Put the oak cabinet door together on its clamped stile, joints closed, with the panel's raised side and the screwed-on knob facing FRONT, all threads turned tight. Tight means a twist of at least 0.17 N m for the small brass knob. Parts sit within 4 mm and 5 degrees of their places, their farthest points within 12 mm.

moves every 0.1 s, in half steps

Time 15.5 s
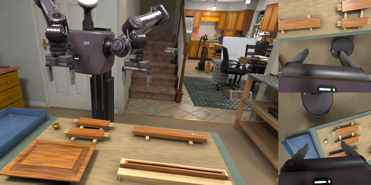C522 R407569444500600500596500471110e365473511 L495572451500600500404500529110e524485519

R498498504 L498498504
R498494504 L498494504
R499486502e503490497 L499486502e500488496
R499474502e502476495 L499474502e501474494
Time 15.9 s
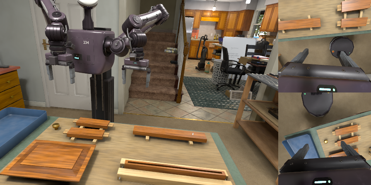C522 R407567444500600500596500471110e365472511 L495570451500600500404500529110e524484519

R497464503e502466495 L498462504e501462494
R498454504e503460499 L498454504e499458497
R498448504e504458502 L498448504e496456498
R498450504e503460499 L498450504e496456498
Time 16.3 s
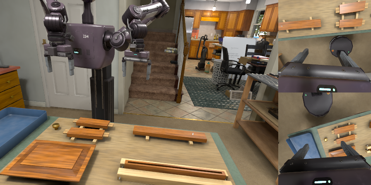C522 R407557444500600500596500471110e365462512 L495560451500600500404500529110e524475520

R498456504e502462496 L499456502e500458496
R499460502e504462495 L499458502e501460494
R499460502e504462495 L499458502e500460496
R498458504e502462496 L498458504e500460496
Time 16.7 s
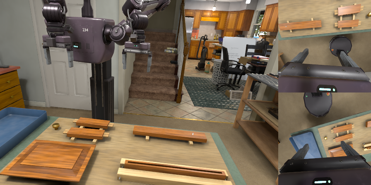C522 R407548443500600500596500471110e366453512 L495550451500600500404500529110e524466520

R498458504e502462496 L498458504e500460496
R497460503e503462497 L497458503e500460496
R497462503e503464497 L498460504e501460494
R498460504e502462496 L498460504e500460496
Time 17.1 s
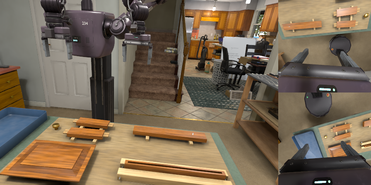C522 R407539444500600500596500471110e365444512 L495541451500600500404500529110e524457520

R500458504e502462496 L499458502e500460496
R498460504e503462497 L499460502e500460496
R498462504e504464495 L498462504e501460494
R498468504e503466493 L498468504e501462492
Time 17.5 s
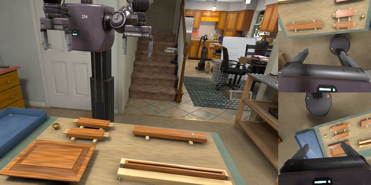C522 R407530444500600500596500471110e365435512 L495533451500600500404500529110e524448520

R499478502e502474490 L498478504e504472491
L498490504
hold
hold
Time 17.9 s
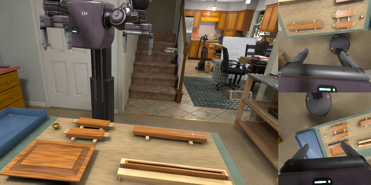C522 R407529443500600501596500471110e365432510 L495531451500600500404500529110e524444519

hold
hold
hold
B500502501
B501507502
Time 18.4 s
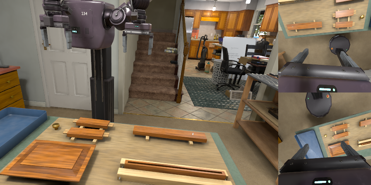C522 R407529443500600500596500471110e366432511 L495531451500600500404500529110e525444519

B501512502
R504498502 B501517503
B502521505
B503526506
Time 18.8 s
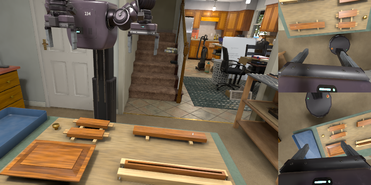C522 R415528441500600500596500472110e373432507 L503531449500600500404500528110e532444518

B503530507
B503534508
B503537509
B503541509
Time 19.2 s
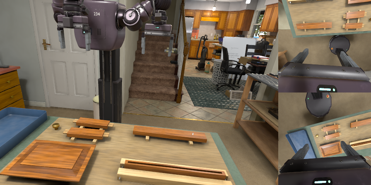C522 R432528435500600501597500475110e388432501 L519531446500600500403500526110e546444515

B503544510
B504546511
B504549511
B504552511
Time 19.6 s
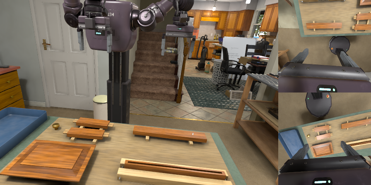C522 R455528428500600500598500478110e409432492 L542531442500600500403500522110e567444512

B504553512
B504554513
B505555513
B505555513
